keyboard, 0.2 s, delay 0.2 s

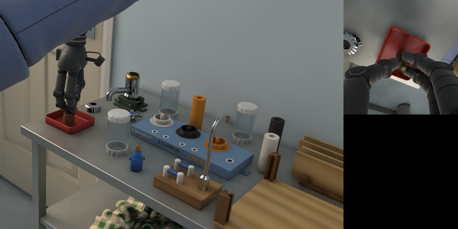R -228 546 1193, -3 100 -4, -21 -4 -98, 5, tips 0 -14 176, 15 12 178, -15 15 177. Camera 1425, 5 42 91, 99 -11 0

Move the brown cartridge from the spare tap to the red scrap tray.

> r9 w1 z7 thumb 0 -4 0 index 0 3 0 middle 0 4 0
